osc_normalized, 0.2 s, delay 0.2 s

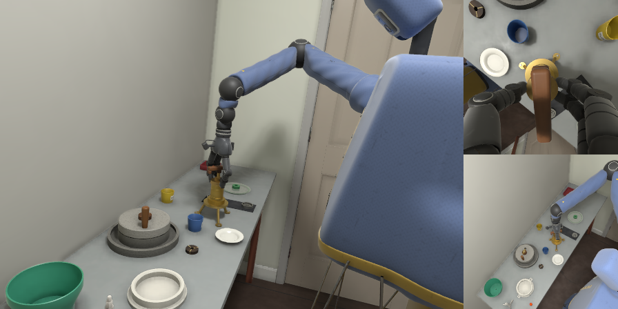R 645 -151 163, -1 0 -100, 85 -52 -1, 49, tips 0 -35 176, 15 36 178, -15 36 178. Base. Camera 27 869 579, 47 -84 -25, -85 -51 11

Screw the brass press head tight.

[0.003, 0.003, -0.001, -0.010, 0.008, -0.575, 0.55, 0.000, 0.000, 0.000, 0.000, 0.000, 0.000, 0.000, 0.000, 0.000, 0.000, 0.000, 0.000]
